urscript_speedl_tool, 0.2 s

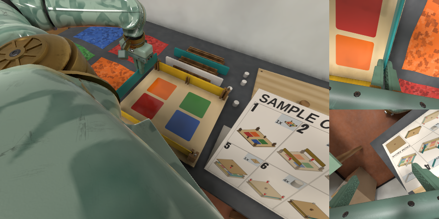R 499 172 -128, 0 100 0, -57 0 82, 110. L -100 404 445, -1 100 1, -85 -1 53, 5. Base. Head 55 58. Camera 508, 0 85 53, 100 0 0

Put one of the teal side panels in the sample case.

speedl(in_tool([0.000, 0.000, 0.000, 0.00, 0.00, 0.00]), a=5) # right
rq_move(0) # right
speedl(in_tool([-0.003, -0.002, 0.019, 0.00, 0.00, 0.00]), a=5) # left
rq_move(255) # left
set_base([0.000, 0.000, 0.00])
set_head([0.00, 0.00])
